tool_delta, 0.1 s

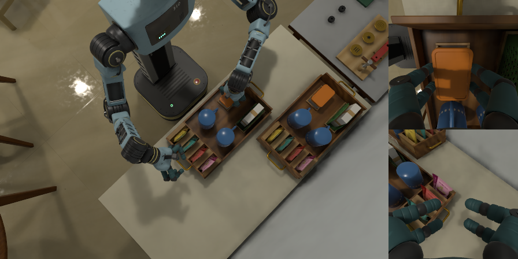R -56 1019 16, 67 71 -22, -13 -19 -97, 33, tips 19 -25 110, 19 24 109, -19 24 109, -19 -24 109. L 157 1180 332, 1 100 1, 69 0 -73, 55, tips 19 34 130, 19 -37 131, -19 -37 131, -19 35 131. Base. Camera 2021, -1 99 15, 100 1 0

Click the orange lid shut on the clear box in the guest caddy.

R500500500500500500500t500501500i500500500m500500500r500500500 L500499500500500500492t500501500i500499500m500499500r500501500 B500500500
